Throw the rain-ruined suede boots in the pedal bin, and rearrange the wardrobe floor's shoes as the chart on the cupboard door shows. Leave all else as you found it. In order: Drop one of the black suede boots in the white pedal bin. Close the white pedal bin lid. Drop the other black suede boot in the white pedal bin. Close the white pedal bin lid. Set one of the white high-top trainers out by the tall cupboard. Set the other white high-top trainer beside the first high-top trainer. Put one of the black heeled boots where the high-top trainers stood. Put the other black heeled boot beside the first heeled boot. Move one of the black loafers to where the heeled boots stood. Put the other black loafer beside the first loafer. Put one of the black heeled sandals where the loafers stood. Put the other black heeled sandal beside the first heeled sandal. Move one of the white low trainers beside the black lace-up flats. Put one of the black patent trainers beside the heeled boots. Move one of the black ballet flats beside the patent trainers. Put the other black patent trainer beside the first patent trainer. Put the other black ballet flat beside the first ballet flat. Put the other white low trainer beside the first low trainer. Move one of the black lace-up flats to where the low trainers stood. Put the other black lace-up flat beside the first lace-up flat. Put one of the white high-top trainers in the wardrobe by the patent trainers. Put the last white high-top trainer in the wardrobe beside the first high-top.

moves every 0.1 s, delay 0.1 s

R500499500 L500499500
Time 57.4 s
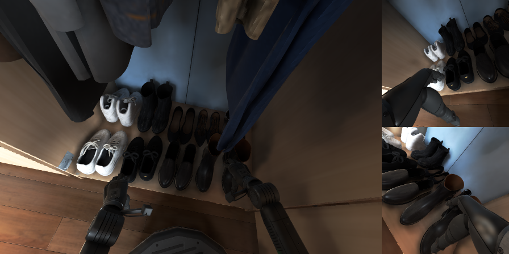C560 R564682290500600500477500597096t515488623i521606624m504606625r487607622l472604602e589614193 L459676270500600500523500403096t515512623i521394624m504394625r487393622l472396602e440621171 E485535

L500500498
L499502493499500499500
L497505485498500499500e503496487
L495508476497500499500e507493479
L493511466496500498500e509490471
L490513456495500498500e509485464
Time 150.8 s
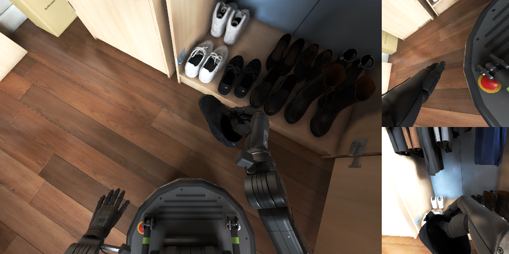C576 R530613287452562562564477573000t515538623i520550625m505549623r488547621l472550609e575609172 L429675199487593466500466406030t555396575i527356597m504347602r482355597l460377585e428569135 E500546

hold
hold
hold
hold
hold
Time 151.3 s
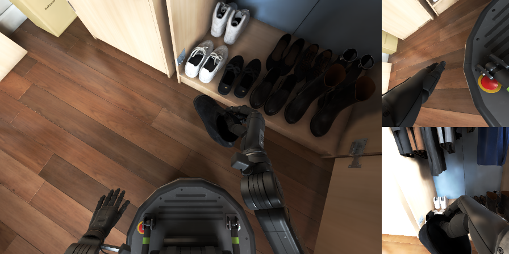C576 R528612287451562561563477574000t515538623i520550624m505549623r488547621l472550609e573609172 L429675199487593466500466406030t555396575i527356597m504347602r482355597l460377585e428569135 E500546

hold
hold
R501499500
hold
hold
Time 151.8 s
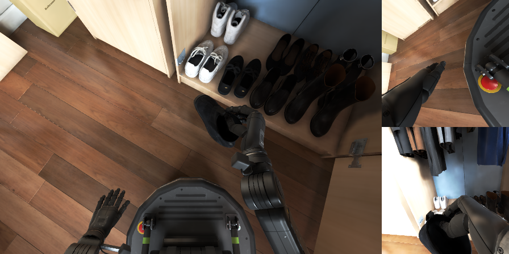C576 R529613287451562561563477574000t515538623i520550624m505549623r488547621l472550609e573609172 L429675199487593466500466406030t555396575i527356597m504347602r482355597l460377585e428569135 E500546

hold
E500492
E500468
R501498499 E500437
E500412
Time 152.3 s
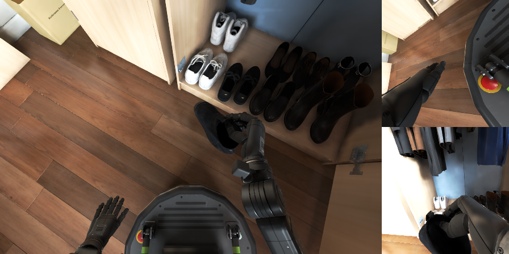C573 R529613286451562561563477574000t515538623i520550624m505549623r488547621l472550609e573610171 L429676198487593466500466406030t555396575i527356597m504347602r482355597l460377585e428570134 E500542

E500405
E500420
hold
hold
hold
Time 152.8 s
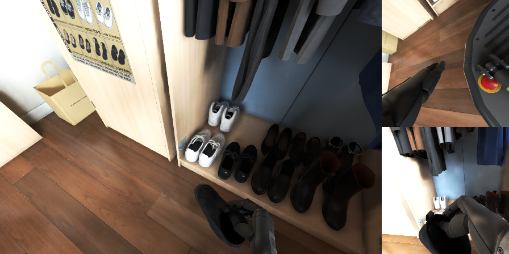C549 R529620279451562561563477574000t515538623i520550624m505549623r488547621l472550609e574617164 L429683191487593466500466406030t555396575i527356597m504347602r482355597l460377585e428578127 E500519

hold
hold
hold
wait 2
B496499501
B490497502
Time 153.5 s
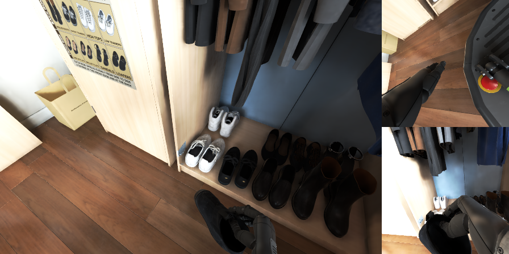C549 R529621279451562561563477574000t515538623i520550624m505549623r488547621l472550609e574617164 L429683191487593466500466406030t555396575i527356597m504347602r482355597l460377585e428578127 E500518

B484496504
B478495505
R500498499 B472493507
B466491508
B460490510
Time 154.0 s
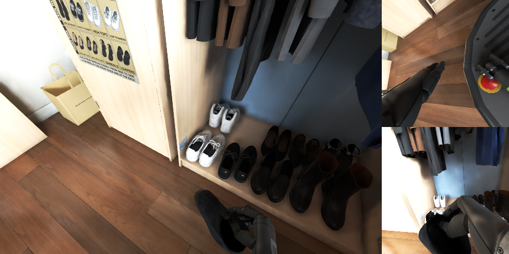C549 R529621279451562561563477574000t515538623i520550624m505549623r488547621l472550609e573617165 L429683191487593466500466406030t555396575i527356597m504347602r482355597l460377585e427578128 E500518

B455489511
B452487512
Ri498478487m500493496r500500501 B447486513
B443485514
B438484515
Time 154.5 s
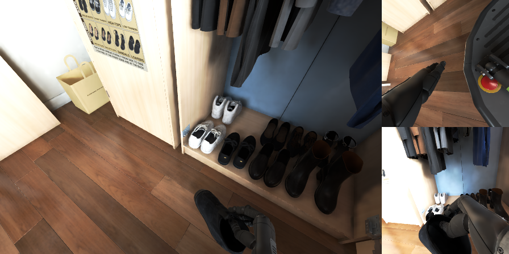C549 R529621279451562561563477574000t515538623i521550624m505549623r487547621l472550609e573617166 L429683190487593466500466406030t555396575i527356597m504347602r482355597l460377585e427578130 E500518

R500497499501500500500i498479488r501497499 B436484515
B434483516
B432482517
R501499499 B430481517
B429481517
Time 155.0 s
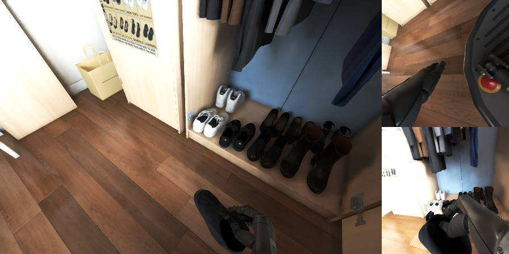C549 R529621279451561562563476574000t515538623i520550624m505549623r488547622l472550609e572617167 L429683191487593466500466406030t555396575i527356597m504347602r482355597l460377585e427578131 E500518

B427481518
B428482518
B428481517
B430481517
Rm500494497r500498499 B431482517
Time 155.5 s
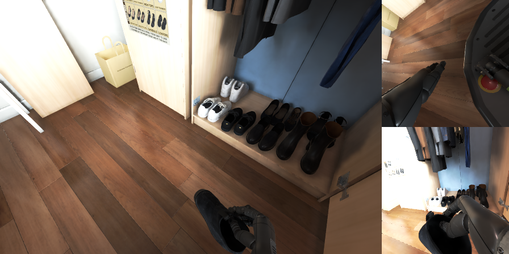C549 R529621279451561562563476574000t515538623i520550624m505549623r488547622l472550609e573617167 L429684191487593467500466406030t555396575i527356597m504347602r482355597l460377585e427578131 E500518

B433483516
B436483515
B439484515
B442485515
B446487513
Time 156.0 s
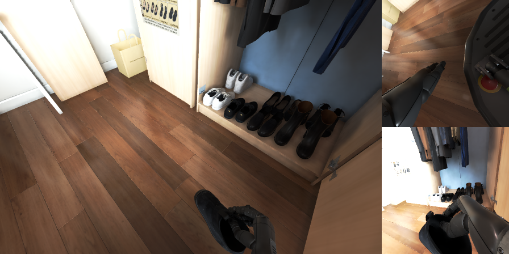C549 R529621279451561562563476574000t515538623i520550624m505549623r487547621l472550609e572617166 L429683191487593467500466406030t555396575i527356597m504347602r482355597l460377585e427578130 E500518

B451487512
B456488511
B461490510
B465492508
B471493506
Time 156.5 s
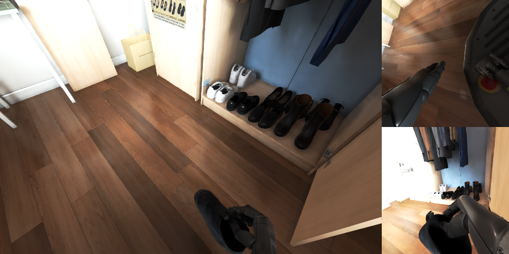C549 R529621279451561562563476574000t515538623i520550624m505549623r487547621l472550609e573617165 L429683191487593467500466406030t555396575i527356597m504347602r482355597l460377585e427578129 E500518

B477494505
B483496504
B490497503
B495498501
B496496499
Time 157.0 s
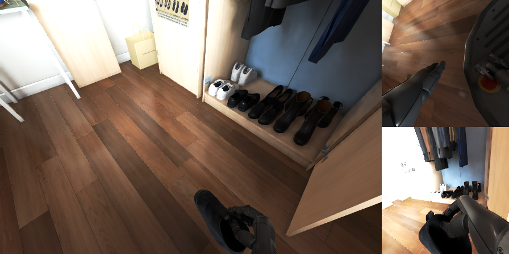C548 R529621279451561562563476574000t515538623i520550624m505549623r487547621l472550609e573617164 L429684191487593467500466406030t555396575i527356597m504347602r482355597l460377585e428578127 E500518

B493491497
B486483495
B479474493
B473466490
B469461488
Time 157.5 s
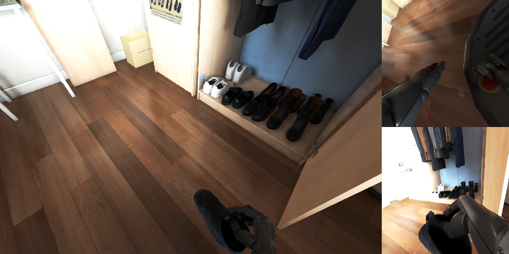C549 R529621279451561562563476574000t515538623i520550624m505549623r487547622l472550609e572617165 L429683191487593466500466406030t555396575i527356597m504347602r482355597l460377585e427578127 E500518

B465456487
B462453486
B459449484
Ri498478487m499494497r501497499 B457446483
B456446484
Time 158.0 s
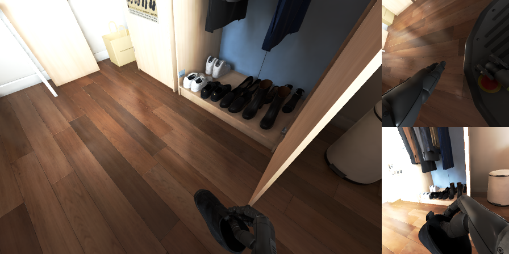C549 R529621279451561562563476574000t515538623i520550624m505549623r487547622l472550609e571617166 L429683191487593466500466406030t555396575i527356597m504347602r482355597l460377585e425578128 E500518

Rm500495498 B456446484
Ri498479488m501498500 B458447484
B460450485
Rm500496498 B462453486
B466458487
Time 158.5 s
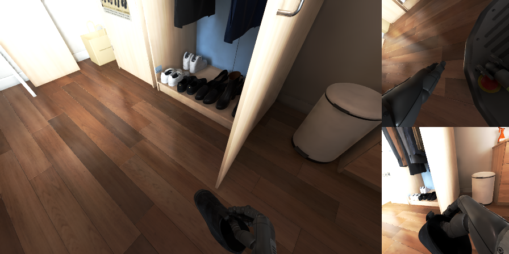C549 R529621279451561562563476574000t515538623i521550624m504550624r488547622l472550609e571617166 L429683191487593466500466406030t555396575i527356597m504347602r482355597l460377585e425578128 E500518

B471464489
B477471491
B482478493
B488485496
B494492498
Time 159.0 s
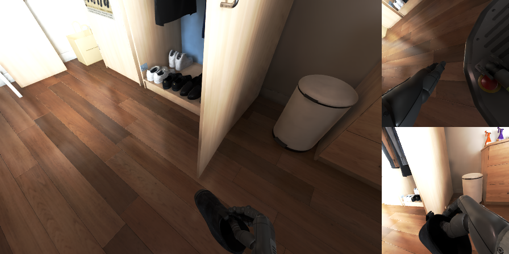C549 R529621279451561562563476574000t515538623i521550624m504549623r488547622l472550609e572617165 L429683191487593467500466406030t555396575i527356597m504347602r482355597l460377585e427578127 E500518

Ri498478487m500497499r501497498
hold
hold
hold
hold
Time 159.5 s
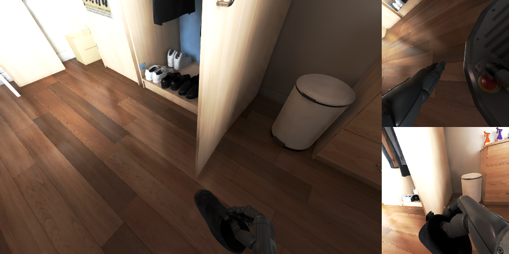C549 R529621279451561562563476574000t515538623i521550624m503549623r488548621l472550609e573617163 L429683191487593466500466406030t555396575i527356597m504347602r482355597l460377585e428578127 E500518

B501500500
B504497498
B509493496
B516488493
B523483491
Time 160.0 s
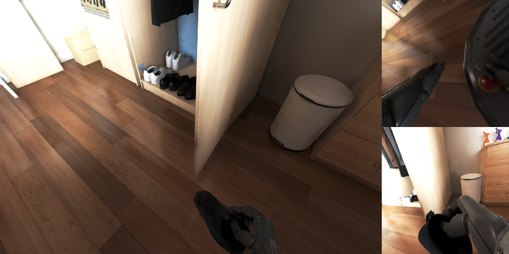C548 R529621279451561562563476574000t515538623i521550624m503549623r488547621l472550609e573617163 L429684191487593467500466406030t555396575i527356597m504347602r482355597l460377585e428578126 E500518

B528478489
B533474487
B538471484
B543468482
B546465481
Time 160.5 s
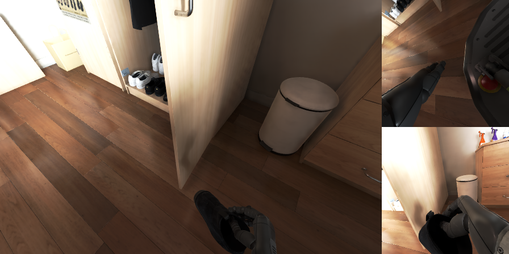C548 R529621279451561562563476574000t515538623i521550624m503549623r488547621l472550609e572617162 L429684191487593467500466406030t555396575i527356597m504347602r482355597l460377585e427578124 E500518

B549462480
B552459478
B555457477
B557456476
B557456476
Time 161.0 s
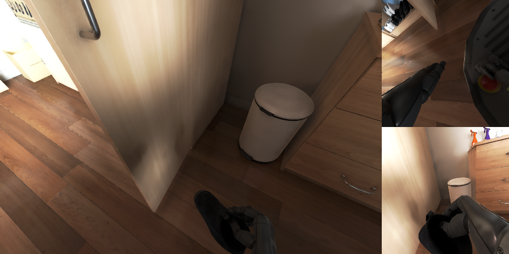C549 R529621279451561562563476574000t515538623i521550624m503549623r488548621l472550609e571617161 L429683191487593466500466406030t555396575i527356597m504347602r482355597l460377585e426578123 E500518

B557456476
B557456477
B556457477
B554458478
B552459478
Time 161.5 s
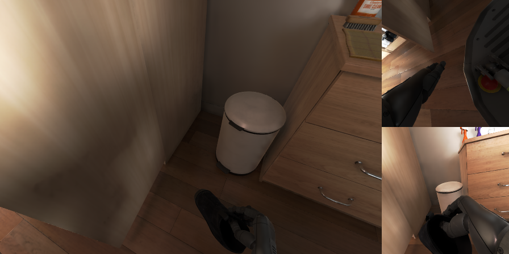C549 R529621279451561562563476574000t515538623i521550624m503549623r488548621l472550609e571617161 L429683191487593466500466406030t555396575i527356597m504347602r482355597l460377585e426578123 E500518

B549461479
B545465481
B542468483
B537472485
B532476487
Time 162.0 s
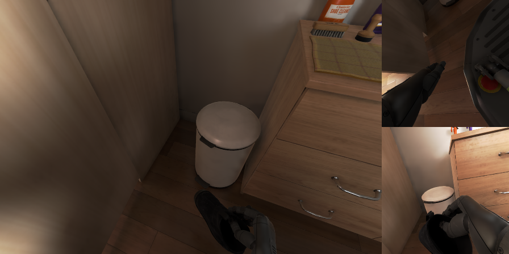C549 R529621279451561562563476574000t515538623i521550624m503550624r488548621l472550609e572617162 L429683191487593466500466406030t555396575i527356597m504347602r482355597l460377585e426578124 E500518

B527480489
B521484491
B515489494
B509493497
hold
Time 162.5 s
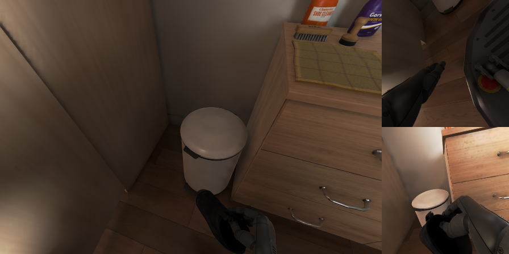C549 R529621279451561562563476574000t515538623i521550624m503550624r488548621l472550609e573617163 L429683191487593466500466406030t555396575i527356597m504347602r482355597l460377585e427578126 E500518

hold
hold
hold
hold
L506496509501502499500
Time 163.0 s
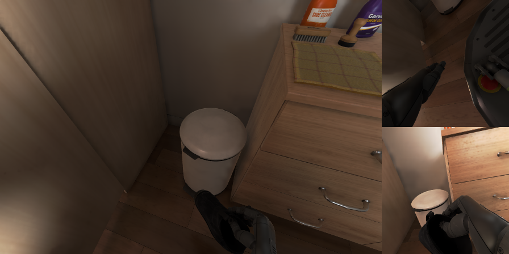C549 R529621279451561562563476574000t515538623i521550624m503550624r488548621l472550609e573617163 L429683191487593466500466406030t555396575i527356597m504347602r482355597l460377585e428578127 E500518

L513491519502504498500
Rt504533482m501496498 L520488529502505498500
L524486535502506498500
L528483540503507497500
L529482541503508496500
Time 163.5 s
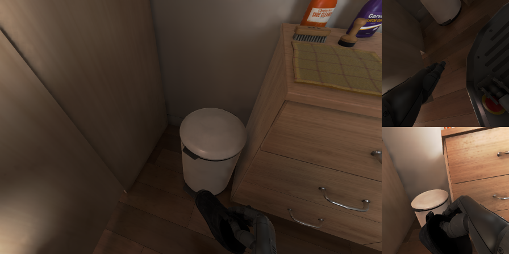C549 R529621279451561562563476574000t515538623i521550624m504550623r488548621l472550609e573617163 L438678204488595470491469405030t555396575i527356597m504347602r482355597l460377585e427584130 E500518

L530482543504508496500
L529483543504508496500
L529483543503508496500
L529483544504508496500
L528483544504508495500
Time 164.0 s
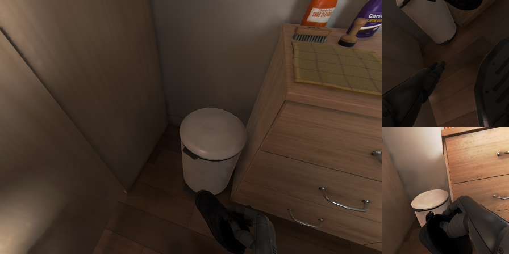C549 R529621279451561562563476574000t515538623i521550624m504550624r488548621l472550609e573617163 L454670228490597478474476406030t555396575i527356597m504347602r482355597l460377585e426600142 E500518

L528483544504509495500
Rm501495497 L527483545504510495500
L527484544505509495500
L526485545505510495500
L525486545505511495500
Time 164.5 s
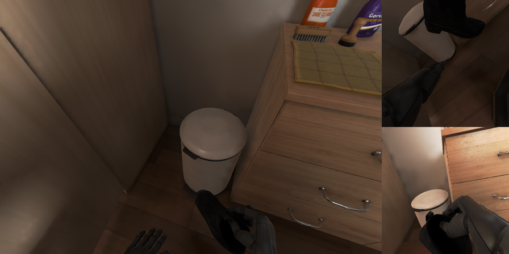C549 R529621279451561562563476574000t515538623i521550624m504550623r488548621l472550609e573617163 L469661252496599487457486411030t555396575i527356597m504347602r482355597l460377585e428617164 E500518

L522487546505511494500
L520488548506512494500
L517489549506513493500
L513491548507514493500
L508494546507514493500e494500544
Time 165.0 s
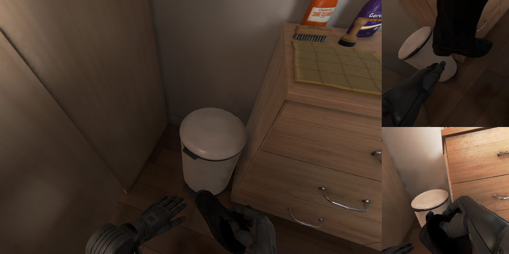C549 R529621279451561562563476574000t515538623i521550624m505550623r488548621l472550609e573617163 L480656278504600496437500422030t555396575i527356597m504347602r482355597l460377585e428626192 E500518

L503498544507514492500e493497540
L498502542507515492500
L493505538507515492500
L487507536507515492500
L484508534507515492500
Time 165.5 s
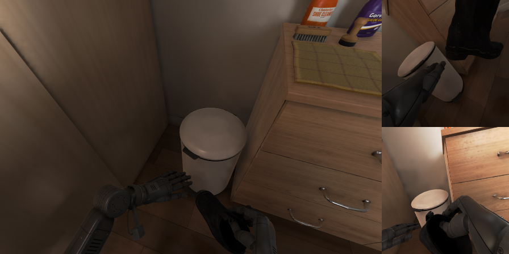C549 R529621278451561562563476574000t515538623i521550624m505550623r488548621l472550609e573617163 L480657300518598505419518444030t555396575i527356597m504347602r482355597l460377585e423623214 E500518

L481510531507515493500
L481511526507513494500
L483509521506511494500
L488506515504509496500
L494503508503505498500
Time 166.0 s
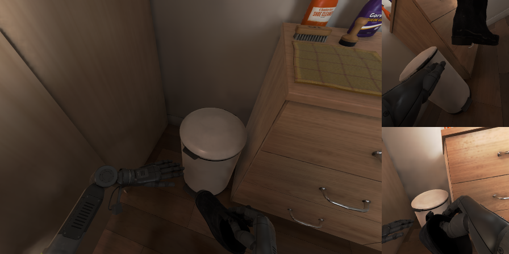C549 R529621278451561562563476574000t515538623i521550624m505550623r488548621l472550609e573617163 L471662315531594510411533467030t555396575i527356597m504347602r482355597l460377585e420618229 E500518

hold
hold
hold
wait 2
L500498499
L500497499
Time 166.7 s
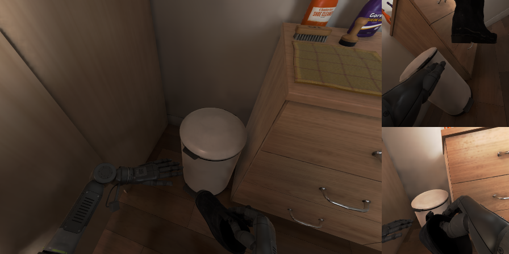C549 R529621278451561562563476574000t515538623i521550624m505550623r488548621l472550609e573617162 L470663316533594511411534470030t555396575i527356597m504347602r482355597l460377585e420617232 E500518

hold
hold
hold
L504499504
L508498510
Rt505533483m500494497 L513497516
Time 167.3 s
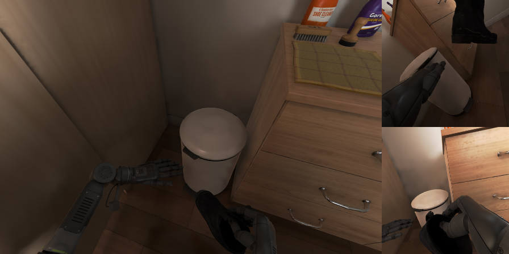C549 R529621278451561562563476574000t515538623i521550624m505550623r488548621l472550609e573617163 L471663317532594511411534470030t555396575i527356597m504347602r482355597l460377585e421617232 E500518

L515498518
L515496518
L513494516500500500500
L508489511
L505484505
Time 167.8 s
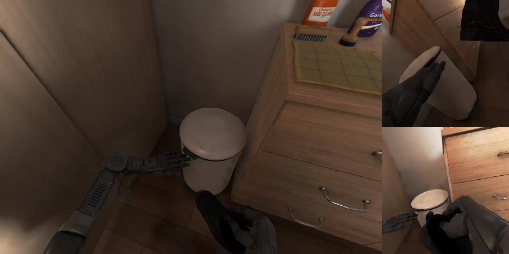C549 R529621278451561562563476574000t515538623i521550624m504549623r488547621l472550609e573617162 L478661326533594511411534470030t555396575i527356597m504347602r482355597l460377585e427613242 E500518

L503477503
L504469503500499501500r500501501
L505462505500498501500m500499499
L506459508501498501500r500501500
L507458513503498502500r500499498
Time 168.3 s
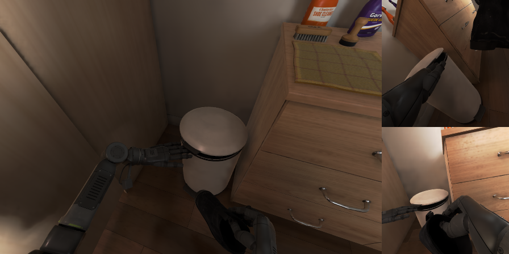C549 R529621278451561562563476574000t515538623i521550624m504549623r488547621l472550609e573617162 L480649329531594511411533469029t555396575i527356597m504348603r482357599l460377585e426612244 E500518

R500497500 L506459516504498502500m500499499
R499490505502501500500 L505461519505499503500
R498480511504502500500e497510518 L505463522506499504500
R496471517506503499500e498514530 L505465526508499504500r499498498
R496465521508504499500e498516540 L504468528509500504500r499497497
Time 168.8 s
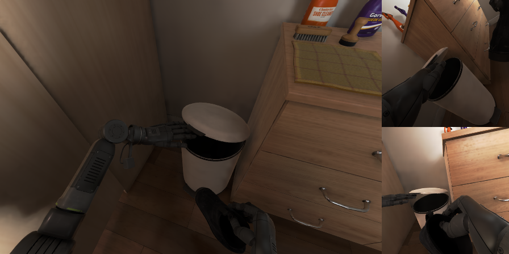C549 R528617281452560564564474572000t515538623i521550624m504549623r488547621l472550609e572619166 L483628338526595519410531469030t555396575i527356597m504346601r483357599l460377585e426605253 E500518

R495460524509505499500e501516551 L504469530510500504500r498498498
R495458525509505499500e500514557 L504472531510500505500r498498497
R496455526510505498500e498510561 L505474533510500505500
R496455526510505498500e497506562 L506476534510499505500
R495455526510505499500e501499567 L506477535510499505500r498499499
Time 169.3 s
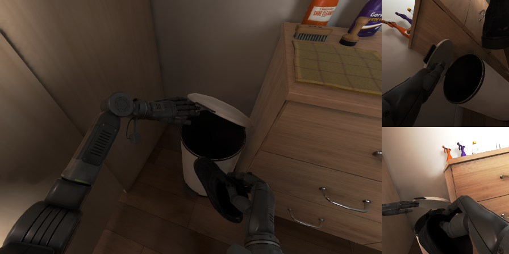C549 R526596294459550576569462562000t516538623i521550624m504549623r488547621l472550609e571626191 L485613355518592535407527474030t555396575i527356597m504346601r483355597l460377585e431594264 E500518

R495455525510505499500i498477487r500499499e499494565 L507479536510500505500
R496457523510505499500e499490560 L509481537510500505500
R497461521509505499500e496489551 L510484536510500505500
R498468517507504499500i498476486r500499500e498488541 L508487530508500505500
R498474512506503499500e501487534 L506489523506499504500
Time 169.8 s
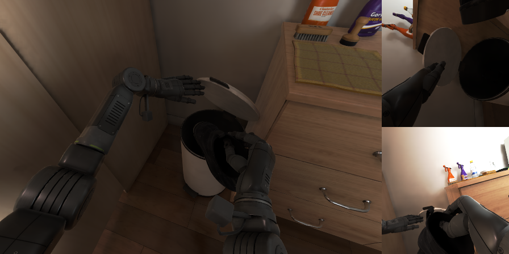C549 R524574308468537587573451548000t516538623i520550625m504549623r488547620l472550609e570623223 L488604376509586550405523479030t555396575i527356597m504346601r482355597l460377585e442576275 E500518

R498484506e503491520 L504493512504499502500
Re502497507
R500498499 Lr499500500
hold
Lr500500501
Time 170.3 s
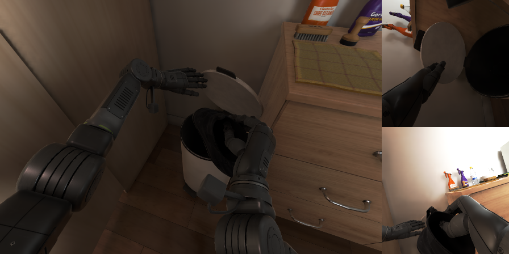C549 R523568311471533590574448543000t516538623i521550625m504549623r488547621l472550609e571619232 L490601383506583555404520479030t555396575i527356597m504346601r481355596l460377585e448566278 E500518

Lr501500501
R499497499 L499498496
R499497498 L499497495
hold
L499498497r500503503
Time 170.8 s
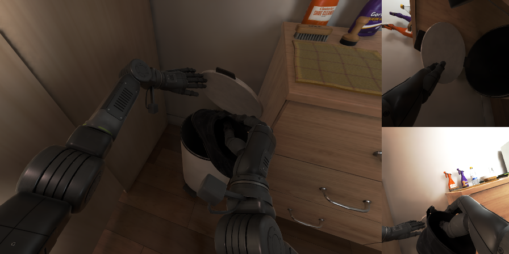C549 R523567311471533590574448543000t516539623i521550625m504549623r488548621l472550609e570619232 L490601382506583555404520479030t555396575i527356597m504346601r482355598l460377585e447568278 E500518

hold
Lr500500499
Lr500499498
Lr499498497
R502497502503502502500 Lr499497497
